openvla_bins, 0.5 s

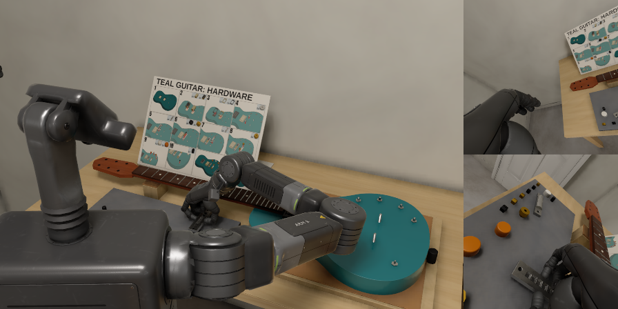R -84 186 1285, 2 86 51, -92 -18 35, 10, tips 18 29 106, 18 64 108, 6 44 64, -9 41 57, -21 41 52. L -520 -151 981, 3 86 51, -1 51 -86, 96, tips 15 12 123, 21 -106 124, 4 -106 125, -13 -107 122, -28 -104 102. Base. Camera 817, -2 -86 -51

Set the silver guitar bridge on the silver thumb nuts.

128 119 123 128 128 128 0 128 128 128 128 128 128 128 129 127 128 129 128 128 129 127 128 128 128 128 128 128 255 128 128 128 128 128 128 128 128 128 128 128 128 128 128 128 128 128 128
